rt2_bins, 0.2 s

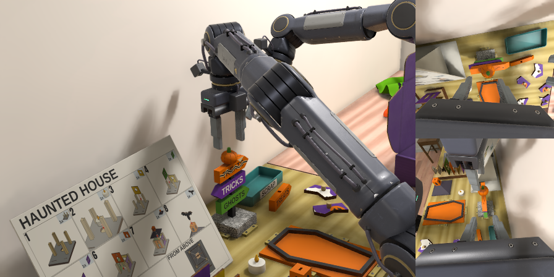R 595 -165 236, 0 67 -74, 100 0 0, 34. L 584 -31 228, 0 0 -100, -25 -97 0, 55. Base. Camera -208 1091 803, 56 -74 -38, -81 -59 -5

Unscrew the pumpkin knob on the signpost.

0 128 128 128 128 128 128 176 130 125 116 128 128 111 128 128 128 128
